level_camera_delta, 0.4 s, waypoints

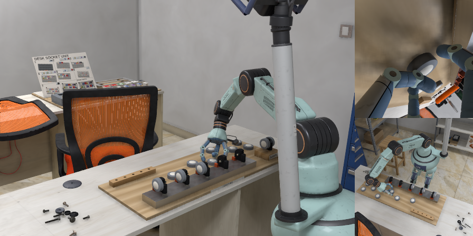R 174 731 1685, -19 80 -57, -24 -60 -76, 60, tips 0 24 114, 39 23 147, -39 22 147. Base. Camera 748, 0 30 95, 100 -2 0

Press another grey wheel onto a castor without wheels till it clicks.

R500500501500500500483t500500497i487492501m513493501 B500500500
